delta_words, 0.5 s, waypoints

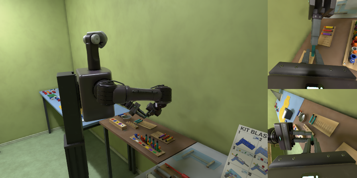R 80 595 1410, -46 69 56, 81 59 -6, 10. L 52 612 1437, 78 61 -16, -46 36 -81, 18. Base. Camera 741, -1 26 97, 100 5 0

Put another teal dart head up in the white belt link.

R left 19 down 5 near 72 tipnear 15 tipright 12 close 1 L left 19 down 14 away 40 tipnear 7 ccw 20 tipleft 14
